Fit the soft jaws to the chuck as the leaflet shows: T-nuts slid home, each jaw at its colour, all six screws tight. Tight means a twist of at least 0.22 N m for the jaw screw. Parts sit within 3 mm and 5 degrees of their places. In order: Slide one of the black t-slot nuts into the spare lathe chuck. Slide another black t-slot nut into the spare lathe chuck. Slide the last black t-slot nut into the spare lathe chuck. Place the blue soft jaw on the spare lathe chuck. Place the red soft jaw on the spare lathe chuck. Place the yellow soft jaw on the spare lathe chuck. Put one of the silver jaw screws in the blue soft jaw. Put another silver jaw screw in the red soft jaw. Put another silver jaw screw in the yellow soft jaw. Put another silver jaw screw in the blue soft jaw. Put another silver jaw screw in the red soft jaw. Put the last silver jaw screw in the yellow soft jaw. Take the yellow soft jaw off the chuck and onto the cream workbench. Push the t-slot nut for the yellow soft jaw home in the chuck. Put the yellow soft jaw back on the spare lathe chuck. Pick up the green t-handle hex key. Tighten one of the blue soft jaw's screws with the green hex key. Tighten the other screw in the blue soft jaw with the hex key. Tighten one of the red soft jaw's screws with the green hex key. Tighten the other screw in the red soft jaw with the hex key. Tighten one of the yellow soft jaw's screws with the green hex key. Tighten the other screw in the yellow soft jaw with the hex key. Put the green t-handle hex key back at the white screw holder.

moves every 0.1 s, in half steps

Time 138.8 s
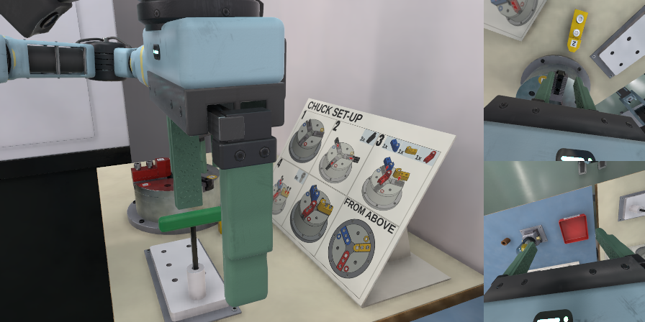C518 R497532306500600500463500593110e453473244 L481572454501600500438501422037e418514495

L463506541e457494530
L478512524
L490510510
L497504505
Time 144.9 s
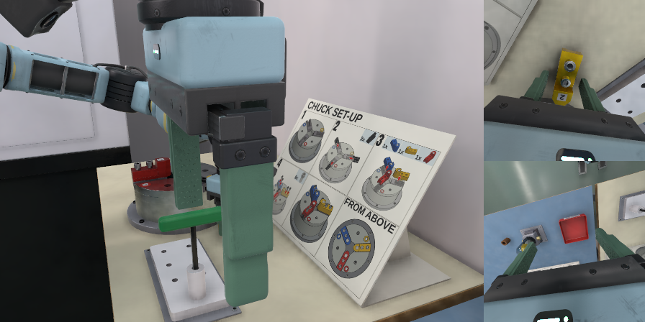C518 R498532306500600500463500593110e453473244 L495602438500600500438500422058e432529479

hold
L500500500500500500483
hold
hold
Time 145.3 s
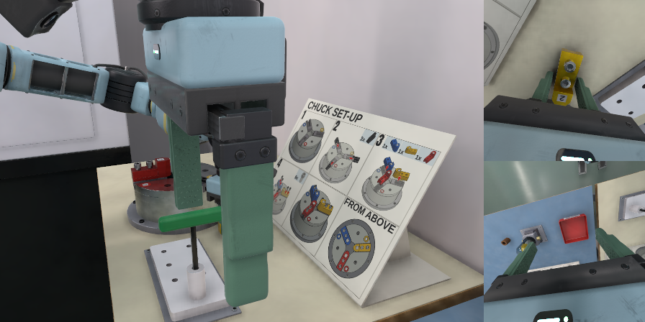C518 R498532306500600500463500593110e453473244 L495603438500600500438500422041e432529478

hold
L500500500500500500460
hold
hold
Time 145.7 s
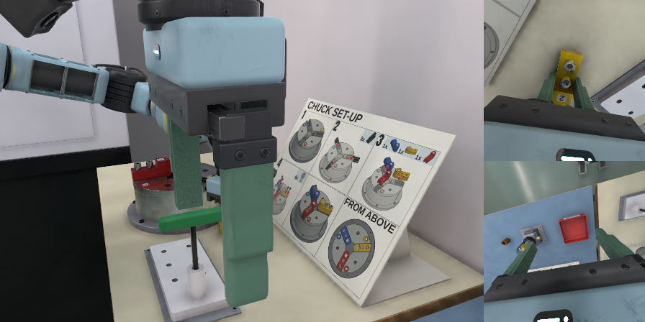C518 R498532306500600500463500593110e453473244 L495603438500600500438500422032e432529478

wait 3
L500488500
L500472500e503480508
L502446500e502466512
L498422500
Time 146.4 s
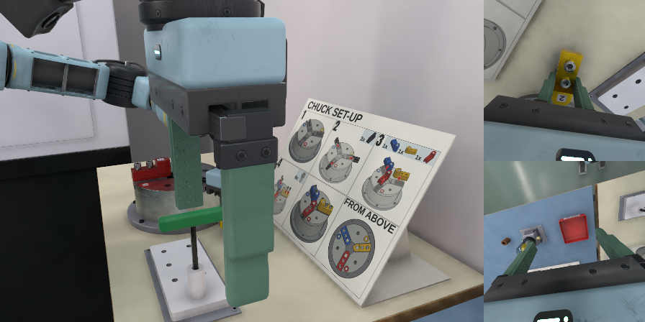C518 R498532306500600500463500593110e453473244 L495597438500600500438500422032e432526480

L495402505
L488396510
L470400528
L455412544
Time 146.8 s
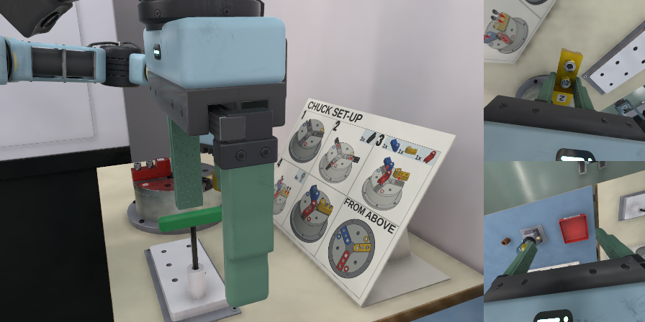C518 R498532306500600500463500593110e453473243 L492575442500600500438500422032e429515486

L438438564
L430462573
L431488569
L439504559
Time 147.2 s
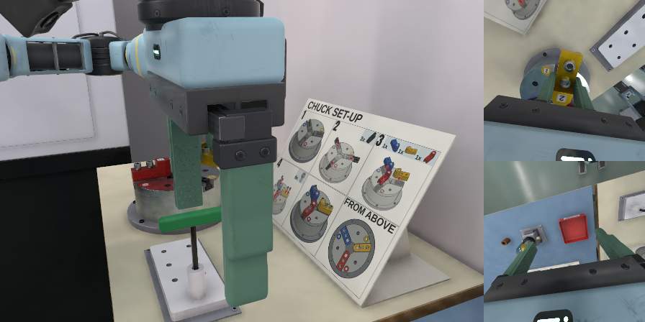C518 R498532306500600500463500593110e453473243 L478566456500600500438500422032e414511499

L459512542
L476510527
L488504512
L496500503
